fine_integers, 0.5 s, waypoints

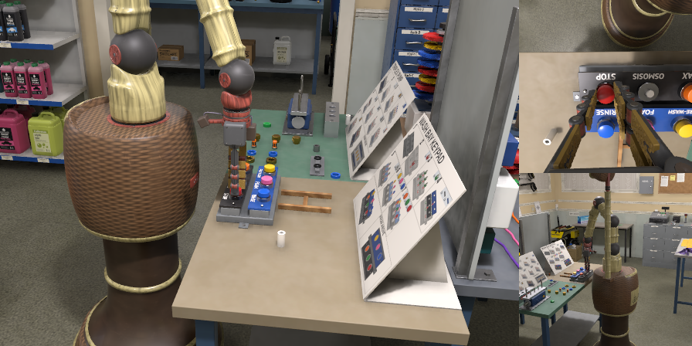R 389 -188 903, -1 0 -100, -18 98 0, 28. Base. Camera 736 -1305 1498, -22 87 -43, 97 26 2
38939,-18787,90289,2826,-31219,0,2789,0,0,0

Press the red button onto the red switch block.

38978,-18722,90548,2829,-31282,-66,4289,-9,2,0
